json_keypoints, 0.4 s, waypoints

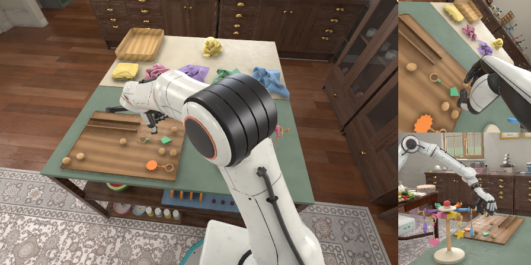R 509 495 915, -7 -12 -99, 96 25 -10, 10, tips 24 45 155, 25 89 157, 9 62 105, -14 57 94, -31 55 84. Base. Camera 14 177 1587, 60 15 -79, 25 -97 0
{"arm": {"points": [518.0, 509.1, 1033.6, 495.1, 491.5, 916.2, 523.6, 499.0, 913.2], "thumb": [24.3, 44.7, 154.7], "index": [24.9, 89.2, 156.9], "middle": [8.9, 62.0, 105.3], "ring": [-14.1, 57.0, 93.6], "little": [-30.6, 55.4, 84.3]}, "base": [0.0, 0.0, 0.000]}

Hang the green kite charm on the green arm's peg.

{"arm": {"points": [485.4, 561.5, 971.0, 472.5, 549.6, 851.4, 501.4, 555.1, 851.3], "thumb": [24.4, 44.5, 154.8], "index": [24.8, 88.7, 156.8], "middle": [8.9, 62.2, 105.6], "ring": [-14.1, 57.6, 93.1], "little": [-30.3, 55.4, 84.4]}, "base": [0.1, 0.1, 0.000]}
